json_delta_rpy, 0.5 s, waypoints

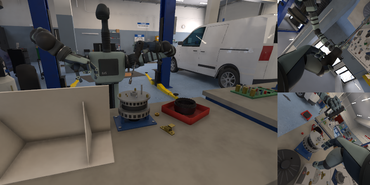R 551 -139 242, 3 21 -98, 11 97 22, 53, tips 13 7 104, 20 72 105, 6 72 106, -8 34 55. L 501 109 357, 76 -64 -9, 62 77 -17, 26, tips 15 -17 105, 19 -55 105, 4 -55 105, -10 -54 102. Base. Camera 1192 -116 384, -90 30 -33, 31 95 1

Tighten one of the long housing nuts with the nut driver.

{"right": {"position": {"x": -0.7, "y": -0.3, "z": 0.4}, "grip": 0.65, "thumb": {"thumb_x": 0.2, "thumb_y": -0.1, "thumb_z": -0.4}, "index": {"index_x": 0.0, "index_y": 0.4, "index_z": 0.0}, "middle": {"middle_x": -0.8, "middle_y": 0.4, "middle_z": -0.7}, "ring": {"ring_x": -0.5, "ring_y": -0.3, "ring_z": -0.6}}, "left": {"position": {"x": 7.6, "y": 21.6, "z": -6.6}, "rotation": {"roll": -7.5, "pitch": 4.6, "yaw": 18.3}, "grip": 0.14, "thumb": {"thumb_x": 2.2, "thumb_y": -35.5, "thumb_z": -14.0}, "index": {"index_x": -2.3, "index_y": 19.5, "index_z": -7.4}, "middle": {"middle_x": 0.0, "middle_y": 9.0, "middle_z": -3.0}, "ring": {"ring_x": 0.3, "ring_y": 4.8, "ring_z": -1.3}}, "base": {"forward": -0.1, "left": 0.0, "turn_left": 0.0}}
